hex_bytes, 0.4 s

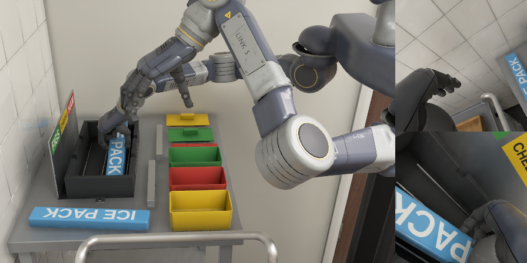R -232 688 1128, 12 97 23, -99 13 -6, 28, tips 15 17 124, 15 76 125, 7 43 70, -10 40 62, -21 40 55. L -67 365 755, 0 100 0, 98 0 20, 96, tips 15 12 123, 21 -106 124, 4 -106 125, -13 -107 122, -28 -104 102. Base. Camera 754, 1 49 87, 100 -2 0

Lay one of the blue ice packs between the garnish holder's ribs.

83780B7B386F8FD7DEDD48008008008008008008008017D180280C7D47F78087DA800800800800800800000800800800800800800800800800800800800800800800800800800
